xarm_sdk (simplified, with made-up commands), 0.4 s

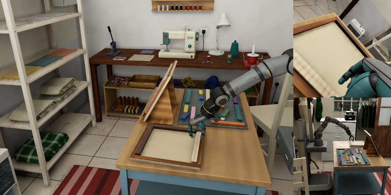R 547 111 60, -12 -2 -99, 99 -7 -12, 17, tips 13 19 104, 13 60 105, 5 36 62. Base. Camera 536 1145 702, 21 -89 -40, -98 -21 -3
arm.set_servo_cartesian([547.3, 110.9, 59.9, -173.0, 1.4, 86.4])
arm.set_gripper_position(178)
arm.move_thumb(12.5, 18.7, 104.2)
arm.move_index(12.5, 60.0, 105.3)
arm.move_middle(5.4, 36.4, 62.1)
base.move(0.0, 0.0, 0.0)

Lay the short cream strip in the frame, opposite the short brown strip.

arm.set_servo_cartesian([537.9, -3.0, 69.9, -174.5, 6.3, 87.1])
arm.set_gripper_position(181)
arm.move_thumb(12.7, 18.7, 104.2)
arm.move_index(12.4, 59.5, 105.3)
arm.move_middle(5.2, 36.8, 61.5)
base.move(0.1, -0.1, 0.0)
